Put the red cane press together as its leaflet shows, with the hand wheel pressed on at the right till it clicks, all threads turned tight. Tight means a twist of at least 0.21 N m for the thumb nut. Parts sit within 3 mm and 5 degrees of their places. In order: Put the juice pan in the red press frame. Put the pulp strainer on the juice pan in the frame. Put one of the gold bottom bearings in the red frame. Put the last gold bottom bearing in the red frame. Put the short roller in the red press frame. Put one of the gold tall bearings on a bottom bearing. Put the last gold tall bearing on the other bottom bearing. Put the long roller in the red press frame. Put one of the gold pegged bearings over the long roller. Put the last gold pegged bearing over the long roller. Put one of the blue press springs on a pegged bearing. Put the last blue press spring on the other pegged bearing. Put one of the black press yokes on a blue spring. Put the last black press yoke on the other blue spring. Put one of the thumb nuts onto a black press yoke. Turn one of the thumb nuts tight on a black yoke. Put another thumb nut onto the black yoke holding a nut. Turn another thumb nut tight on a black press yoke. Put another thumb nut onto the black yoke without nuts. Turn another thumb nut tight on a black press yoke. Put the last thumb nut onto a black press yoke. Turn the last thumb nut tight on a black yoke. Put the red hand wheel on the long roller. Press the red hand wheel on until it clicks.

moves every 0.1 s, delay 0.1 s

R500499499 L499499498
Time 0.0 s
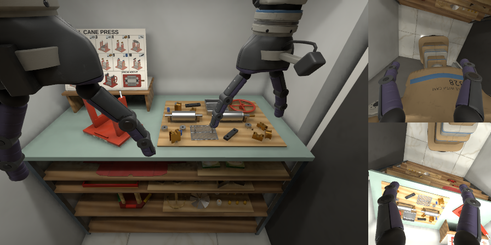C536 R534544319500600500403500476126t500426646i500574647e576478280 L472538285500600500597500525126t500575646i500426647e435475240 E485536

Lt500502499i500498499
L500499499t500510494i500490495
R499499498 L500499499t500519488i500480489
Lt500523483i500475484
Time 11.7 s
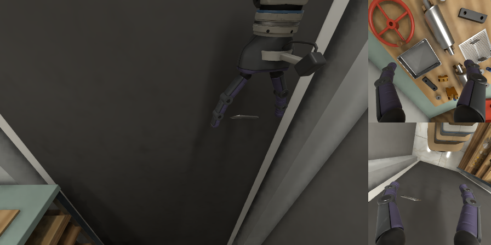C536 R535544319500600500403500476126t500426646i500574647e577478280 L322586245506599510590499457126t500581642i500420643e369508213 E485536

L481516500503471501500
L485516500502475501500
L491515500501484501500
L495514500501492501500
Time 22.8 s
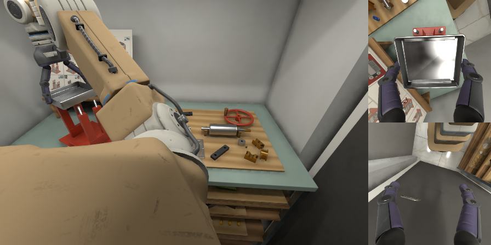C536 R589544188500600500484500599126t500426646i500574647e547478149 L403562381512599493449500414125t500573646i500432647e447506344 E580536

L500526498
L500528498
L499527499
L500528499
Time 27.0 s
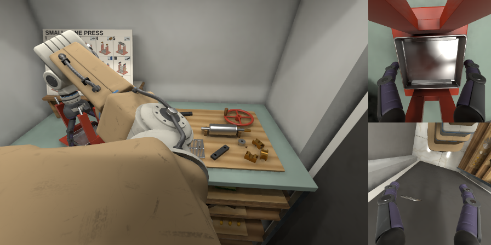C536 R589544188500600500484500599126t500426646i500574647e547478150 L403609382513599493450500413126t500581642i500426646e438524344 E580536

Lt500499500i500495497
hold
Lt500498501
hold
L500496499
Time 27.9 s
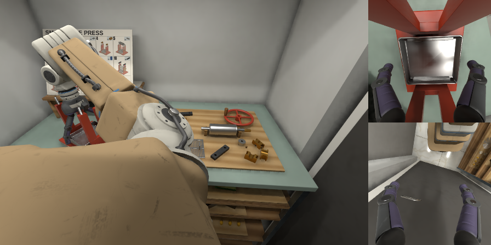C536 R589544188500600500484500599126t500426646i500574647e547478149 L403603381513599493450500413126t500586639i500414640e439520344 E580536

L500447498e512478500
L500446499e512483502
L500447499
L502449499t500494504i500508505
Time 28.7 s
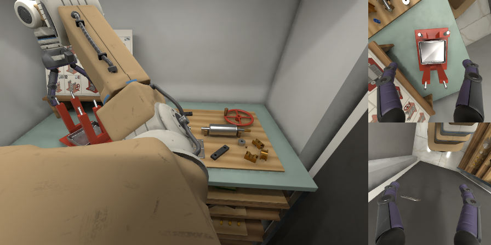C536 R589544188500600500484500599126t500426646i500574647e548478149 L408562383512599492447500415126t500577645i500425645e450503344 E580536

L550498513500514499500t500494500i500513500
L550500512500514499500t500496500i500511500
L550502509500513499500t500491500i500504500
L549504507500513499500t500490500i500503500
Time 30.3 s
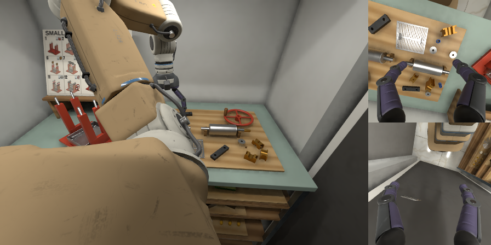C536 R589544188500600500484500599126t500426646i500574647e547478149 L489583376502599485402499481098t500558646i500443646e456496343 E580536

L535521482500512499500
L529521485500510499500
L517520489500506499500
L509517494500504499500
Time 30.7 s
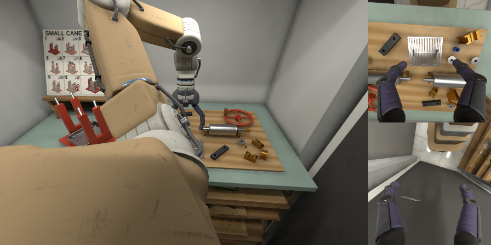C536 R589544188500600500484500599126t500426646i500574647e547478149 L504593368499599485400499499098t500558646i500443646e461502351 E580536

L503509497
hold
hold
hold
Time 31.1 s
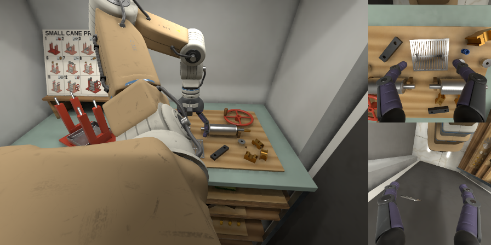C536 R588544188500600500484500599126t500426646i500574647e547478149 L507598367499599484400500503098t500558646i500443646e463505354 E580536

L499499499
L499501499
L499511499
L499522498
L499521498
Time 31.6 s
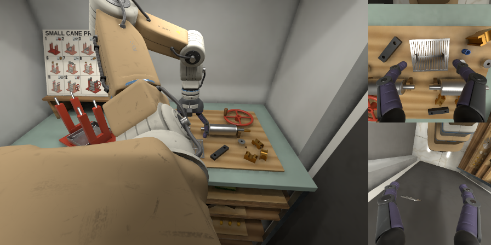C536 R588544188500600500484500599126t500426646i500574647e547478149 L507600367499599484400500503098t500558646i500443646e463506355 E580536

L499514499
L499510499
L500508499t500498500i500501500
L500506499t500494501i500507501
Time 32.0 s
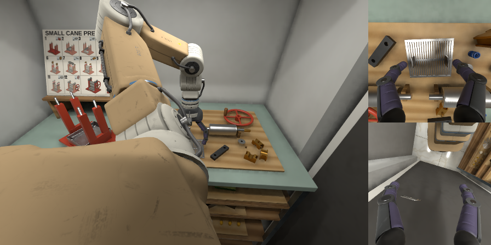C536 R588544188500600500484500599126t500426646i500574647e547478149 L507608367499599484400500503098t500558646i500443646e464510358 E580536

L499504499t500497500i500504500
Lt500495501i500508501
Lt500500499i500500499
Lt500497500i500507500
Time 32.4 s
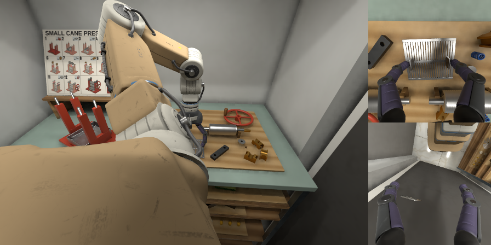C536 R588544188500600500484500599126t500426646i500574647e547478149 L507610367499599484400500503089t500553646i500448647e464511359 E580536

Lt500499500i500503500
Lt500497500i500505500
Lt500497500i500505500
Lt500496500i500500499
Lt500501500i500501500
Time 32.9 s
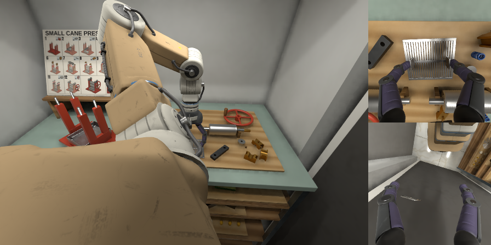C536 R588544188500600500484500599126t500426646i500574647e547478149 L507610367499599484400500503081t500550646i500453647e464511359 E580536

Lt500496500i500508500
Lt500490500i500518499
Lt500486499i500522498
hold
Lt500484499i500522497
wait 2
L500495499
L499489499
L499480499
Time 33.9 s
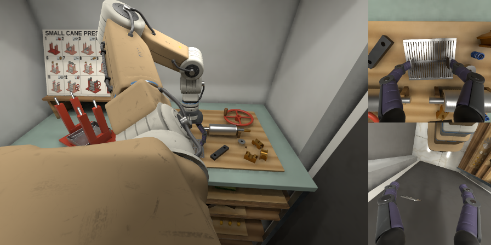C536 R588544188500600500484500599126t500426646i500574647e547478149 L507610367499599484400500503077t500549646i500455646e464511358 E580536

L499471499
L495460501500499500500
L489452504500497500500
L476457510500492500500
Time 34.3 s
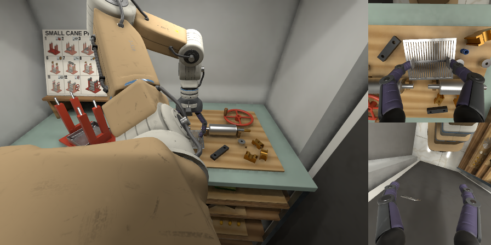C536 R588544188500600500484500599126t500426646i500574647e547478149 L506596367500599485400500502077t500549646i500455646e462505354 E580536

L465465516499488500500
L458471519499486500500
L457473520500486500500
L456473520500486500500
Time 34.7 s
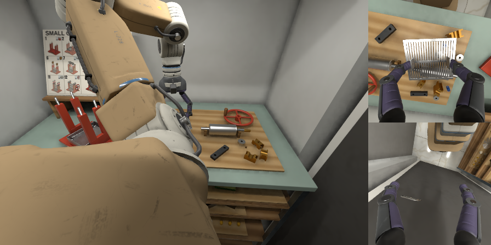C536 R588544188500600500484500599126t500426646i500574647e547478149 L491581375503599484401500484077t500549646i500455646e456497344 E580536

L455473520500485501500
L456473519500485501500
L456475518501486501500
L454476517501486501500
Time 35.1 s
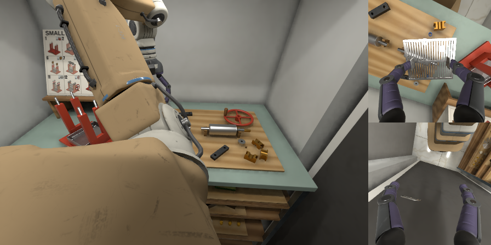C536 R589544188500600500484500599126t500426646i500574647e547478149 L472570384507599485407501463077t500549646i500455646e457492339 E580536

L452478514500486501500
L451481510500486501500
L449483506500486501500
L448485501500486501500
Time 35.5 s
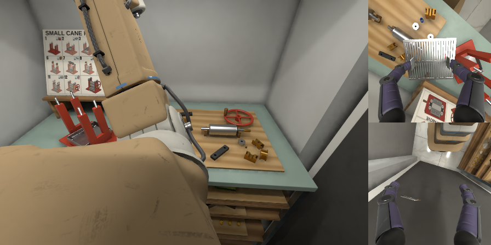C536 R589544188500600500484500599126t500426646i500574647e547478149 L454562390510599487416501446077t500549646i500455646e464491343 E580536

L447488497501486501500
L447492492500486501500
L446496487500486501500
L446498485500486501500
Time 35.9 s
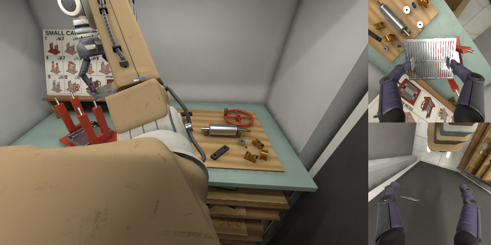C536 R589544188500600500484500599126t500426646i500574647e547478149 L431557389512599489430501429077t500549646i500455646e463497349 E580536

L448501484500486501500
L452510485500487501500
L460522487500489501500
L475537492
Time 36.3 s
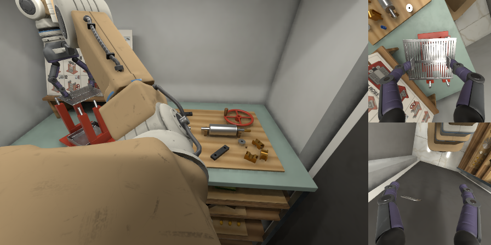C536 R589544188500600500484500599126t500426646i500574647e548478149 L410559383514599492445501416077t500549646i500455646e451507348 E580536

L490548497500498501500
L499552499
L501553499
L501548499
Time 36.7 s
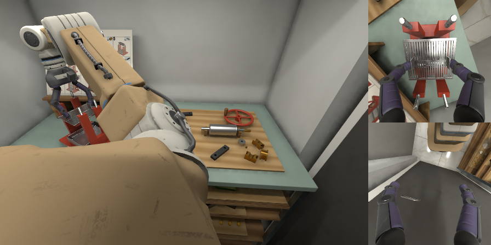C536 R589544188500600500484500599126t500426646i500574647e548478149 L403581381514599492450500413077t500549646i500455646e444514347 E580536

L500541499
L500531500
L501523500
L500511499
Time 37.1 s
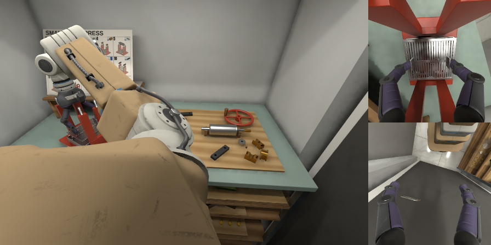C536 R589544188500600500484500599126t500426646i500574647e548478149 L403598381514599492450500413077t500549646i500455646e440521346 E580536

hold
L500498499
hold
hold
L500500499
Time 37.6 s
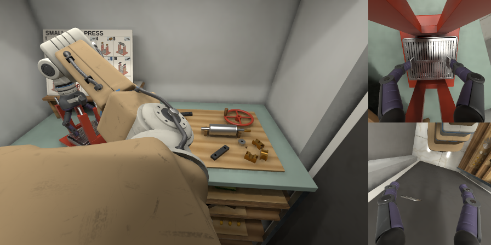C536 R589544188500600500484500599126t500426646i500574647e548478149 L403600381513599492450500413077t500549646i500455646e440523346 E580536

L500501498501499501500
L500502498
L500502498
L500503499
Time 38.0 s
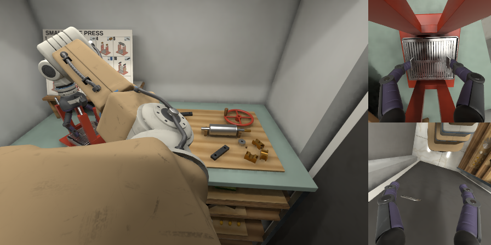C536 R589544188500600500484500599126t500426646i500574647e548478149 L403601381513599493451500413077t500549646i500455646e439522345 E580536

L500503499
L500502499
L500503499
L500504499
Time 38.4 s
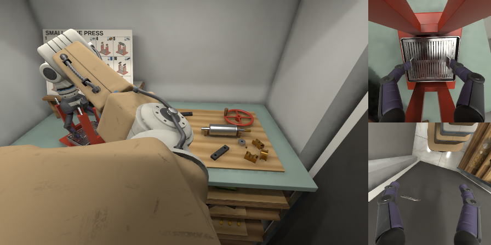C536 R589544188500600500484500599126t500426646i500574647e548478149 L403603381513599493451500413077t500549646i500455646e439523345 E580536

L500503499
L500501499
L500498499
hold
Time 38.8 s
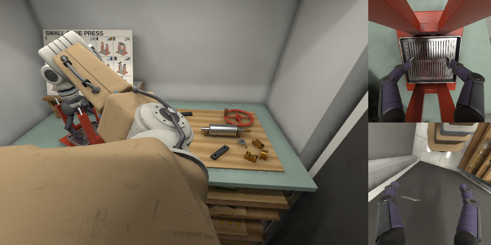C536 R589544188500600500484500599126t500426646i500574647e547478149 L403604382512599493451500413077t500549646i500455646e438524346 E580536

L500499499
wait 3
Li500521498
L501499499t500493500i500510500
Lt500501500i500499500
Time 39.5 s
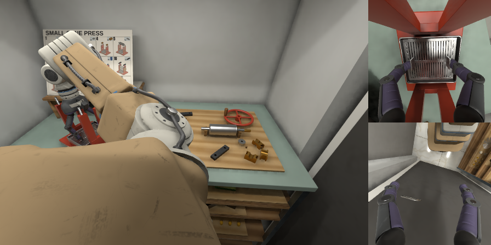C536 R589544188500600500484500599126t500426646i500574647e548478149 L403604381512599493451500413077t500549646i500455646e439524346 E580536

L500499499t500503500i500498500
Lt500504500i500496500
Lt500508500i500491500
Lt500506500i500491500
Lt500503500i500494500
